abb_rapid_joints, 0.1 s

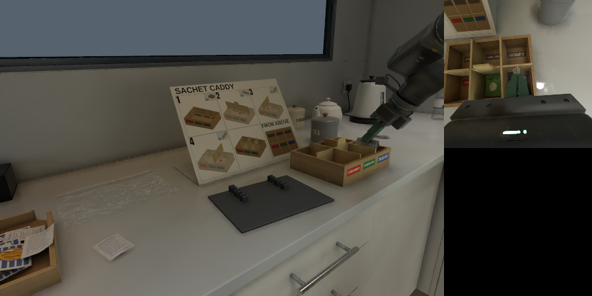R joints 77 35 70 32 54 -62, 234 -596 989, 51 -29 -81, -50 -87 0, 2. Torso joints 385. Base. Camera 286 269 1203, 44 -85 -29, -89 -45 -5
MoveAbsJ [77.4,34.8,70.1,32.2,54.0,-61.9], vmax, fine, tool0;
g_MoveTo 1.7;
Set_torso [384.5];
Set_base [0.0,0.0,0.0];

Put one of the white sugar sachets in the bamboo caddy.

MoveAbsJ [77.5,36.8,72.3,34.0,50.2,-64.8], vmax, fine, tool0;
g_MoveTo 3.9;
